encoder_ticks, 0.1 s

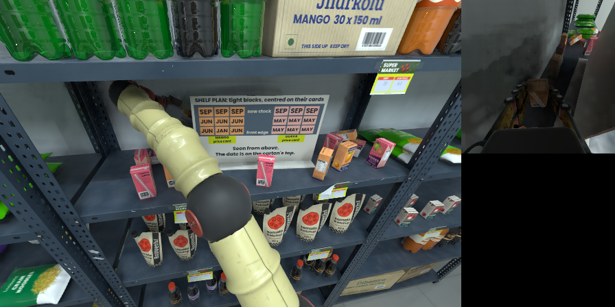R joints -32 35 2 44 -59 101 86, 724 156 111, 35 -77 -53, -91 -41 0, 45. Torso joints 33. Base. Head -10 32. Camera 67 180 396, 83 -15 -53, -17 -98 0
1686,2444,2067,2547,1375,3201,3029,45,33,0,0,2048,1934,2412

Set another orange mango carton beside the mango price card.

1680,2445,2067,2547,1355,3198,3025,36,33,0,0,2048,1934,2414
